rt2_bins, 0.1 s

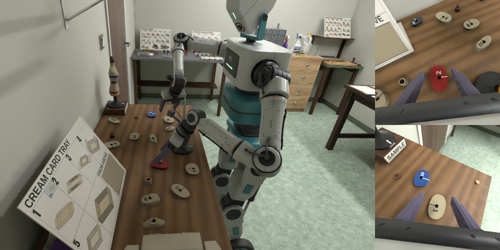R 411 -237 82, 18 -54 -82, -95 -32 1, 77. L 460 194 58, 52 -21 -83, -37 -93 0, 77. Base. Camera 472 1015 667, -13 -87 -48, -99 11 7

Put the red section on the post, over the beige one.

0 126 129 122 128 128 120 101 128 128 128 128 128 128 101 128 128 128
